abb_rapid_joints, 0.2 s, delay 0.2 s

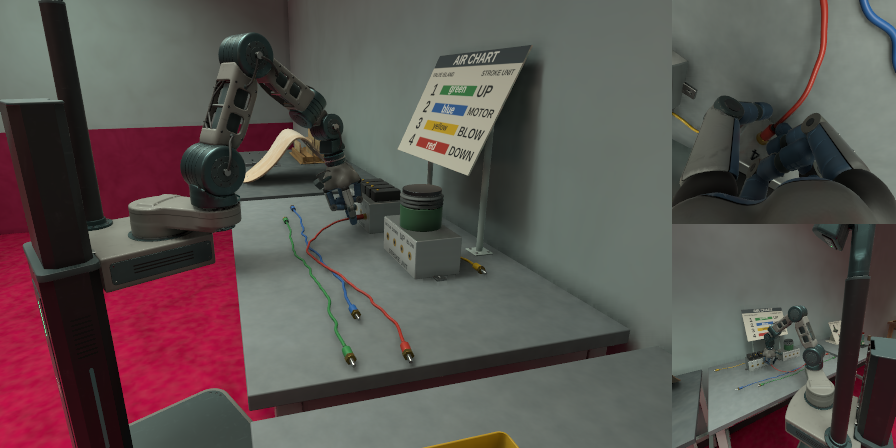R joints 58 -62 16 118 10 33 -63, 542 -164 48, 22 -13 -97, 50 87 0, 13, tips 0 -34 157, -15 0 128, 0 -2 149, 23 0 97. Torso joints 583. Base. Camera -271 -1094 420, 60 74 -31, 77 -64 -1
MoveAbsJ [57.9,-61.5,16.3,118.2,9.5,33.0,-62.8], vmax, fine, tool0;
g_MoveTo 12.7;
Set_thumb [0.0,-33.6,157.3];
Set_index [-15.4,0.0,128.1];
Set_middle [0.0,-1.9,148.5];
Set_ring [22.6,0.0,96.6];
Set_torso [582.6];
Set_base [0.0,0.0,0.0];

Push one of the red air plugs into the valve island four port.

MoveAbsJ [58.0,-61.7,15.7,118.5,9.6,33.4,-62.7], vmax, fine, tool0;
g_MoveTo 11.8;
Set_thumb [0.0,-34.7,157.4];
Set_index [-18.2,0.0,124.6];
Set_middle [0.0,-4.3,146.8];
Set_ring [23.4,0.0,98.4];
